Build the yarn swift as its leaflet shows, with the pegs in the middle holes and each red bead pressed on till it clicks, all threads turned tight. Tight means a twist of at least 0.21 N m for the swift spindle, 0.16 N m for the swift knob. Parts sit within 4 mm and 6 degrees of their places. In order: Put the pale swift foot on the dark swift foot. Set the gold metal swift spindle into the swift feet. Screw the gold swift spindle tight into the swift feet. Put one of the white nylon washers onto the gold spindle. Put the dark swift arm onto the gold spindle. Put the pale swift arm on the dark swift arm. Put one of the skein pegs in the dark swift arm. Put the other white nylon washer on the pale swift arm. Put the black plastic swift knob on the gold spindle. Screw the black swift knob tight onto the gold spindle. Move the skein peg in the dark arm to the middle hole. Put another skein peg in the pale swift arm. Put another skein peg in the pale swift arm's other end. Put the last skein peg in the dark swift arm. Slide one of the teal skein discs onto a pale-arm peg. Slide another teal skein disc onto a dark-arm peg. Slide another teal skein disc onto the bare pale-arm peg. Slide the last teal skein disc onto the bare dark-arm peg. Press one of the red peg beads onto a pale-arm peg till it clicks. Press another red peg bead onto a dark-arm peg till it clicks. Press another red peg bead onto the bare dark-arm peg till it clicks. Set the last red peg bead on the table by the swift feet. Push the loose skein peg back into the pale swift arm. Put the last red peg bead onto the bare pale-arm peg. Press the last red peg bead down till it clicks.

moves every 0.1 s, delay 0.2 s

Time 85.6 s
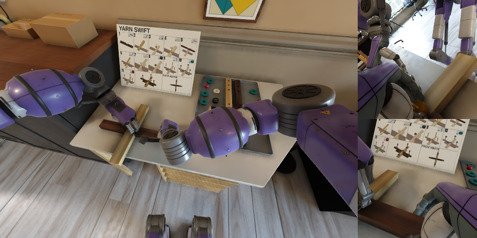C554 R478624311459591509521500598035t516522624i521572625m504572625r488568621e564558292 L446619318501600500415500553020t514472623i524438624m507434625r490457556e393552273 E502554

L501500499499508500500
L501500499499515500500
L502500499500513501500
L502500499500505501500
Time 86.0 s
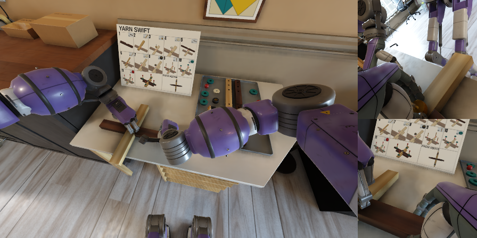C554 R478624311459591509521500598035t515523624i520572625m505572625r487568621e564558292 L446619318500600500420500560020t514472623i524438624m507434625r490457556e394552275 E502554

hold
hold
L502500499500508500500
L502500499500515500500
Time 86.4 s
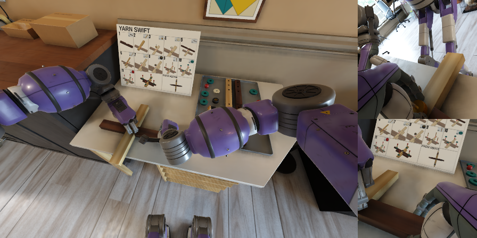C554 R478624311459591509521500598035t515523624i520572625m505572625r487568621e564558292 L446619318500600500427500568020t514472623i524438624m507434625r490457556e396552276 E502554

L502500499499512501500t502467486i498510497
L502500499499505501500
hold
hold
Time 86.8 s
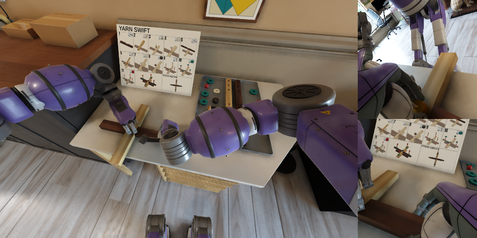C554 R478623311459591509521500598035t515523624i520572625m505572625r487568621e564558292 L445619318500600500436500577021t515472623i524438624m507434625r490457556e398553279 E502554

L502500499500506500500e504497504
L502500499500510500500
L502500499500508501500
hold
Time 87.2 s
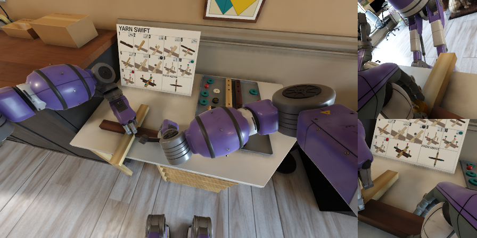C554 R478624311459591509521500598035t515523624i520572625m505572625r487568621e564558292 L446620318501600500438500579021t515472624i524438624m507434625r490457556e399553279 E502554

hold
L501500499500505500500
L501500499500509500500
L501500499500508500500
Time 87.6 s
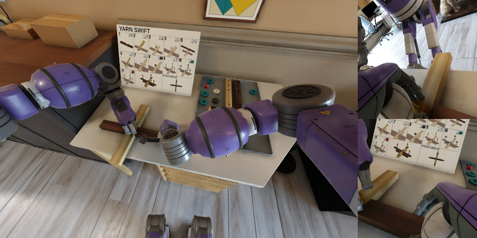C554 R478624311459591509521500598035t515523624i520572625m505572625r487568621e564558292 L446620318500600500444500583021t516472624i524438624m507435625r490457556e400552281 E502554

hold
hold
L502500499500508501500
L502500499500515501500
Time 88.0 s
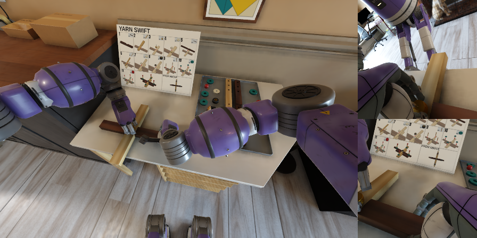C554 R478624311459591509521500598035t515523624i520572625m505572625r487568621e564558292 L446620318501600500451500587020t516472624i524438624m507435625r490457556e401552281 E502554

L502500499499512501500
hold
Rm500493498r501499500 L501500499500502501500
Lt498467486m499516493
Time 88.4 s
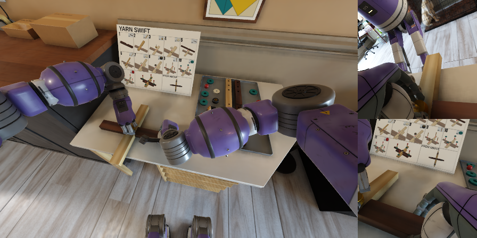C554 R478624311459591509521500598035t515523624i520572625m505572625r487568621e564558292 L446620318500600500463500593020t517472624i524438624m507435625r490457556e404553283 E502554

hold
L501500499500502500500
L501500499500508500500
L501500499500514500500
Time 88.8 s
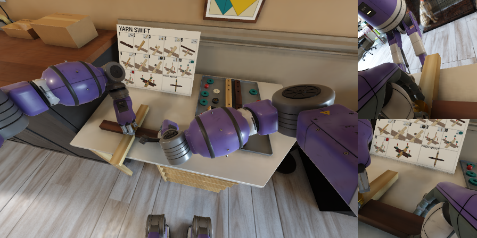C554 R478624311459591509521500598035t515523624i520572625m504572625r487568621e564558292 L446620318500600500464500593020t517472624i524438624m506435625r490457556e404553284 E502554

L501500499499512501500t497467486
hold
hold
L502500498500508500500
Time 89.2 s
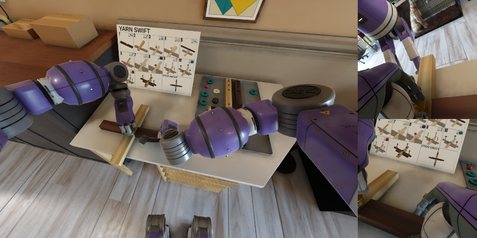C554 R478624311459591509521500598035t515523624i520572625m504572625r487568621e564558292 L446620318500600500476500597020t517472624i524438624m506435625r490457556e406553285 E502554

L502500498500515500500
L502500499500513500500t496467485e506497505
hold
hold
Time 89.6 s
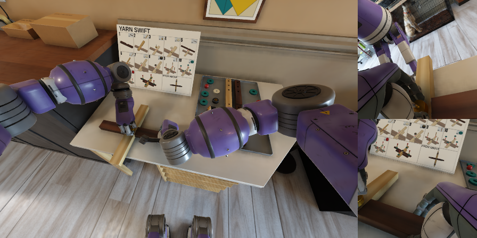C554 R478624311459591509521500598035t515523624i520572625m504572625r487568621e564558292 L446620318501600500486500599020t518472624i524438624m506435625r490457556e407553286 E502554

Lt494467486
L501500499500502501500
L501500498500506501500
L502500498500509501500
L502500499500508500500
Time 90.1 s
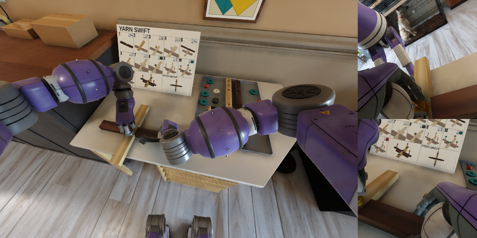C554 R478624311459591509521500598035t515523624i520572625m504572625r487568621e564558292 L446620318500600500491500600020t518472624i524438624m506435625r490457556e408552287 E502554

Lt493467486
hold
hold
L502500498500506501500
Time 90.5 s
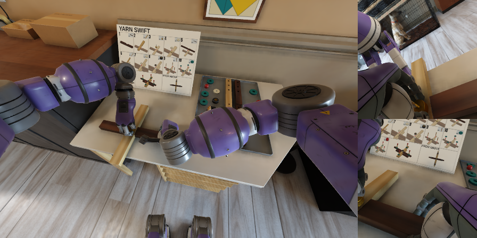C554 R478624311459591509521500598035t515523624i520572625m504572625r487568621e564558292 L446620318501600500499500600020t518472624i524438624m506435625r490457556e409552287 E502554

L502500498500510501500t492467486
L502500499500508500500
hold
hold
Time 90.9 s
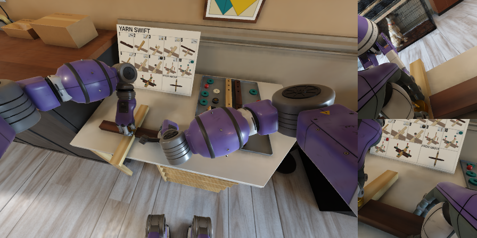C554 R478624311459591509521500598035t515522624i520572625m504572625r487568621e564558292 L446620318500600500505500600020t518472624i524438624m506435625r490457556e409552288 E502554

Rt501517496i500491499m500495499 Lt497476491i498508497m500512495
Rt500506499i500497500m500498500r500499500 Lt497491498i499503499m500504499
Rt500499500i500501500m500501500r500501500 Lt500501500i500499500m500499500
Rt500499500i500501500m500501500r500502500 L501500499t499501500
Rt500499500i500502500m500502500r500503500 L501500499500501501500t499501500i500498500m500498500
Rt500498500i500502500m500503500r500503500 Lt498501500i500498500m500497500
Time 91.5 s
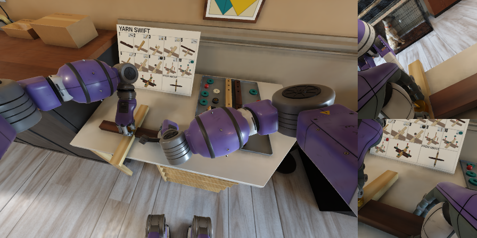C554 R478624311459591509521500598037t514521624i520573626m504573626r487568621e564558292 L446620318501600500508500600022t519473624i524437625m506435625r490457556e410552288 E502554

Rt501494500i500506500m500506500r500507500 Lt498505500i500494500m500494500r500501501
Rt501491500i500507500m500506500r501513500 Lt496506500i500493501m500494500r500501505
Rt501493500r501511500 Lt496506500r500503507
Rt500497500m500502500r500505500 Lt497502500i500497501r500502507
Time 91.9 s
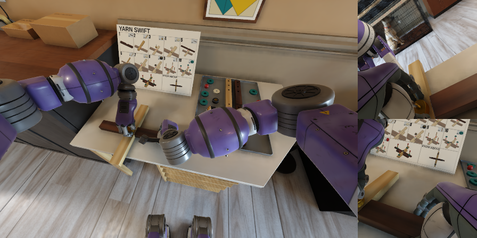C554 R478624311459591509521500598043t514518624i520576625m504577625r487572621e563558292 L446620318500600500508500600029t519476624i524433625m506431625r490457556e410552288 E502554

Li500498500r500501505
Ri501500500 Lt500499500
Lt500499500r500500502
hold
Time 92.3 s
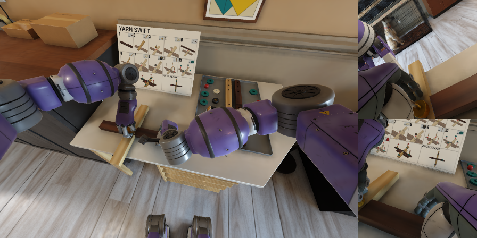C554 R478624311459591509521500598054t515512624i520581625m504581625r487582621e563558292 L446620318500600500508500600039t515481624i524428626m506427625r490460564e410552288 E502554

R500499500
R500495500
R500488500 L500499500
R500480500 L500498500
R500475500 L500495500
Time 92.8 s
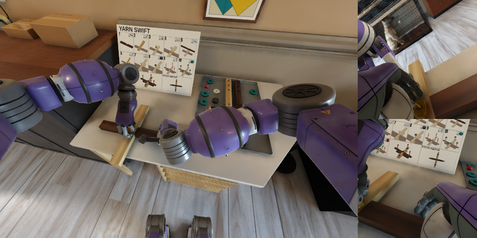C554 R478622311459591509521500598054t515512624i521581626m504581625r487582621e564558292 L446620318500600500508500600038t515480624i524427625m506427625r490460566e410552288 E502554

R500478500 L500487500
R499483500t500503500i500497500m500497500r500497500 L500478500e495487501
R493488496498499502500t500505500i500495500m500495500r500495500 L500469500e494477502
R486489491496497505500t500505500m500495500 L500466500e495472503
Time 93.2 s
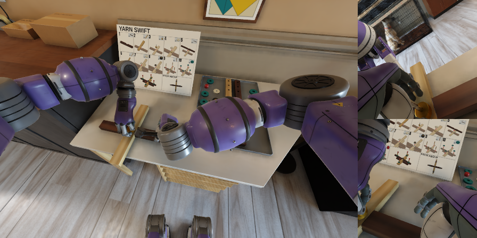C554 R478614311459591509521500598054t515512624i521581625m504581625r487582621e565553293 L446616318500600500508500600038t515480624i524427625m506427625r490460566e409551288 E502554

R478485486494495510500t500505500i500495500m500495500r500495500 L500471500e497474503
R473480482492494513500t500504500i500495500m500495500r500495500 L500480500e498484501
R474477481492493514500t500504500i500495500m500495500r500495500 Le500493501
R476475482492493515500t500504500i500495500m500495500r500495500 L500497500
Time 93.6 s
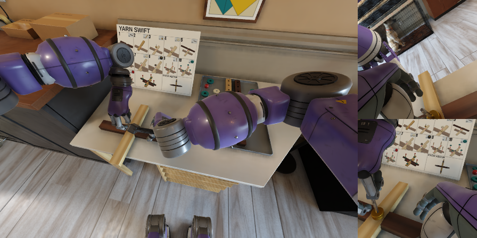C554 R471607306450586501516508598042t515518624i521575626m504575625r487576621e564552294 L446603318500600501508500600038t515480624i524427625m506427625r490460566e407540289 E502554

R481474484492493516500t500504500i500494500m500495500r500496500 L500500500
R485473487493493517500t500504500i500494500m500495500r500496500
R491474488494494517500t500504500i500494500m500495500r500496500
R497477491495495517500t500504500i500494500m500495500r500496500
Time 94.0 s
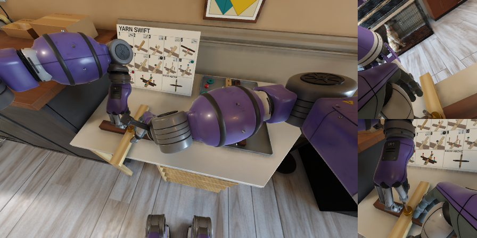C554 R461596298433573486503521598031t515522624i521568626m504568625r487570621e565552293 L446602318500600500508500600038t515480624i524427625m506427625r490460566e407538289 E502554

R503481491495495517500t500504500i500494500m500495500r500496500
R508486491496496517500t500504500i500494500m500495500r500496500
R514494489496497517500t500505500i500494500m500494500r500496500
R518503485496497517500t500505500m500495500r500496500
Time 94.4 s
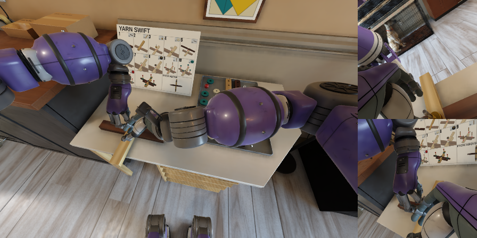C554 R460587294419554476490527596020t515527624i521561626m504562626r487565621e574554290 L446602318500600500508500600038t515480624i524427625m506427625r490460566e407538289 E502554

R522513478496498516500t500505500r500496500e535539456
R523519472495499514500t500505500r500496500e532551441
R521523467494501512500t500505500r500496500e525556429
R518525465494502511500t500502499i500499499m500499499e518550422
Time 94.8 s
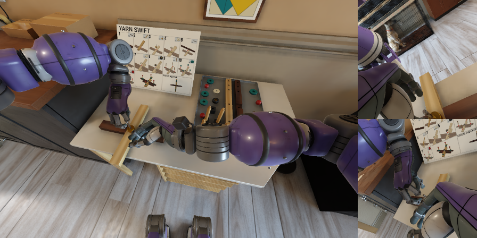C554 R467588286410533471480529594009t515533624i521556626m504557626r487560621e588565277 L446602318500600500508500600038t515480624i524427625m506427625r490460566e407538289 E502554

R516525463493503511500t500505498i499497498m500498499e513541419
R516524463492505510500t499501500i500501500m499500500e509529417
R516524464491507509500e505520416
R517522466490510509500m500501500e502509416
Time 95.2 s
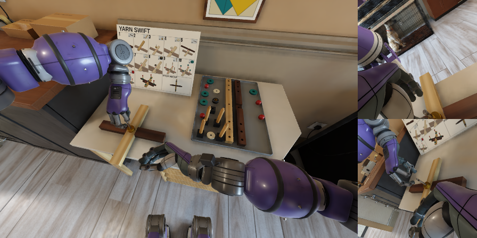C554 R474597272406516471478535591002t516537623i521554624m504555625r487557621e596585247 L446602318500600500508500600038t515480624i524427625m506427625r490460566e407538289 E502554

R520522470489512507500e500500420
R522522474489513505500e498492425
R525523477489514503500e495485429
R528523480490516500500
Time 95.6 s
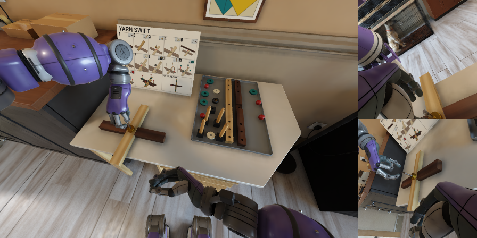C554 R482605260401502484486545588005t515537624i521556625m504556625r487557621e598589214 L446602318500600500508500600038t515480624i524427625m506427625r490460566e407538289 E502554

R531524480490516498500
R533524481490516497500e488472443
R536524480490516495500e485468445
R537523480490515494500e484467452
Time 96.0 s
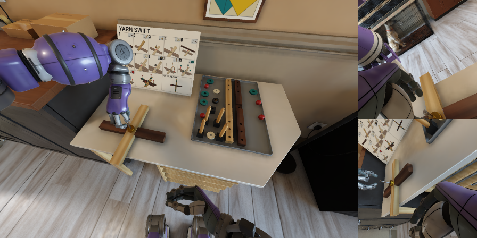C554 R494615252400502505505557582005t515537624i521556625m504556625r487557621e596581188 L446602318500600500508500600038t515480624i524427625m506427625r490460566e407539289 E502554

R534520481491513494500e486469462
R526515485494510495500e488477474
R516510490496506496500
R507505496
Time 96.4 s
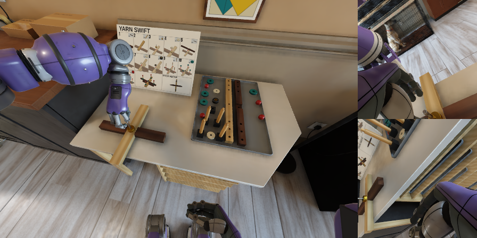C554 R509623245403512523525565572005t515537624i521556625m504556625r487557621e592568168 L446602318500600500508500600038t515480624i524427625m506427625r490460566e407539289 E502554

hold
hold
hold
hold
L500497500
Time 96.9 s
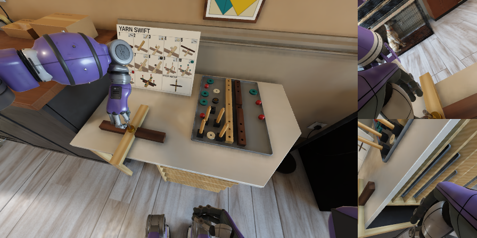C554 R512626244405515526529566569005t515537624i521556625m504556625r487557621e590564165 L446602318500600500508500600038t515480624i524427625m506427625r490460566e407539289 E502554

L500493500
L500490500
L500489500e499491500
L500490500e500489501
L500492500e500490501
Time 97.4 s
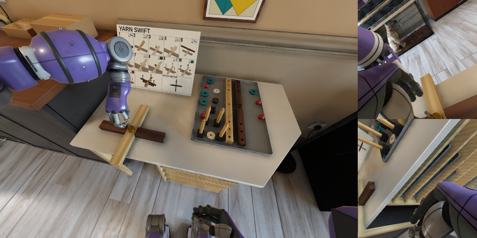C554 R512625244405515526529566569005t515537624i521556625m504556625r487557621e590564165 L446599318500600500509500600038t515480624i524427625m506427625r490460566e407537289 E502554

L500495500e500494500
hold
hold
hold
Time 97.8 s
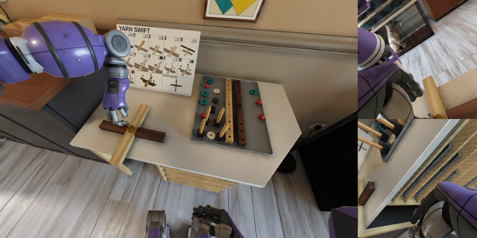C554 R512625244405515526529566569005t515537624i521556625m504556625r487557621e590564165 L446596318500600500508500600038t515480624i524427625m506427625r490460566e406534289 E502554

B500500499
B502496493
B505489483
L501500501 B508481470
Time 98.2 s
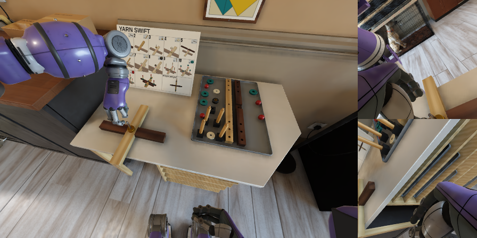C554 R512626244405515526529566569005t515537624i521556625m504556625r487557621e590565165 L446597318500600500508500600038t515480624i524427625m506427625r490460566e407534289 E502554

B510475458
R501500500 B511470450
B513466445
B514464442
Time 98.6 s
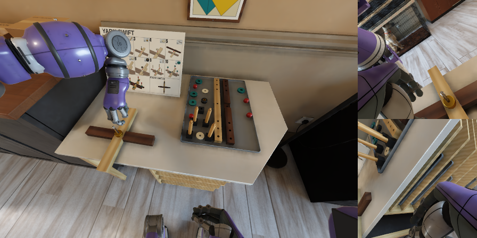C554 R512626244405515526529566569005t515537624i521556625m504556625r487557621e590565165 L446597318500600500508500600038t515480624i524427625m506427625r490460566e407534289 E502554

B513466444
B512468446
B510473454
B508479464
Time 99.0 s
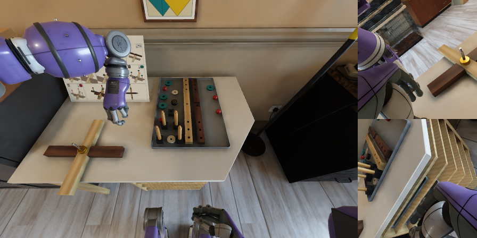C554 R512626244405515526529566569005t515537624i521556625m504556625r487557621e590564164 L446597318500600500508500600038t515480624i524427625m506427625r490460566e407534289 E502554

B506486477
B503493489
hold
hold
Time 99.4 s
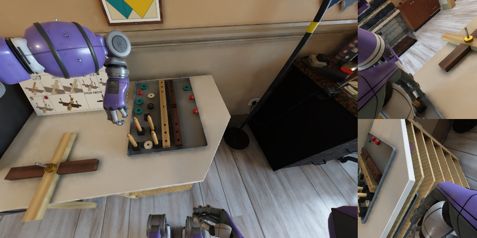C554 R512626244404515526529566569005t515537624i521556625m504556625r487557621e590564165 L446597318499600500508500600038t515480624i524427625m506427625r490460566e406534289 E502554

hold
hold
hold
hold
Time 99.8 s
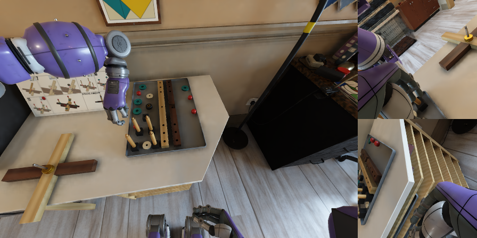C554 R512626244405515526529566569005t515537624i521556625m504556625r487557621e590564165 L446597318500600500508500600038t515480624i524427625m506427625r490460566e407534289 E502554

hold
E506498
E528495
E561489
E597483
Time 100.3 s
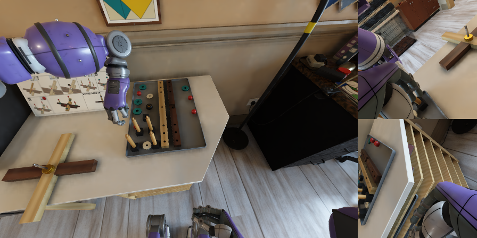C554 R512626244405515527530566569005t515537624i521556625m504556625r487557621e589565164 L447597318500600500509500600038t515480624i524427625m506427625r490460566e407534290 E503554

E620479
E627478
E614480
E584486
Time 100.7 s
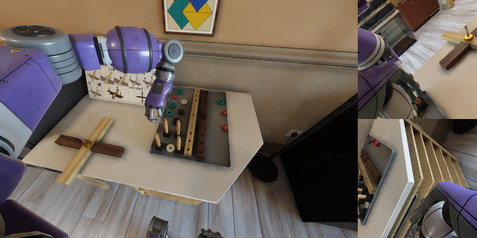C550 R516627237422515560553566553005t515537624i521556625m504556625r487557621e558566134 L484598330500600500546500589038t515480624i524427625m506427625r490460566e436536319 E524550

hold
hold
hold
hold
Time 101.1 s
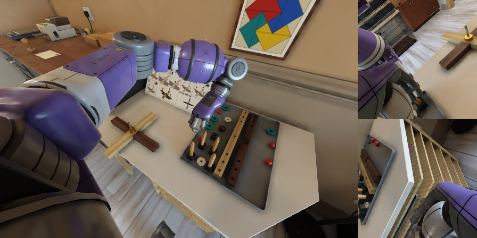C547 R518628230447515583568566532005t515537624i521556625m504556625r487557621e522567119 L519599329500600500573500568038t515480624i524427625m506427625r490460566e471537334 E544547

hold
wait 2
L502499501500497500500t500504500i499496500m500496500
L504497503500494500500
L507494505500490500500
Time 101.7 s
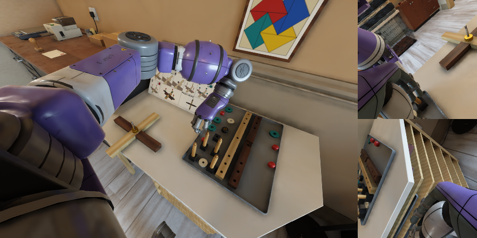C547 R518629229448515584569566531005t515537624i521556625m504556625r487557621e521567118 L521599328500600500574500567038t515480624i524427625m506427625r490460566e472537334 E545547

L509492506500486500500i500499500
L511492508500482500500
L512493509500480500500
L513496509500480500500
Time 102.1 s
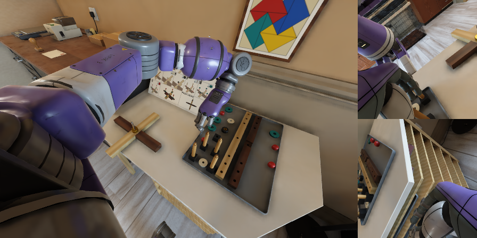C547 R518629230448515584569566531005t515537624i521556625m504556625r487557621e521567118 L524597331500600500562500578046t515484624i523423625m506423625r490460566e473537334 E545547

L513499509500480500500
L512501509500481500500e503499499
L512501508500481499500
L513502509501480499500
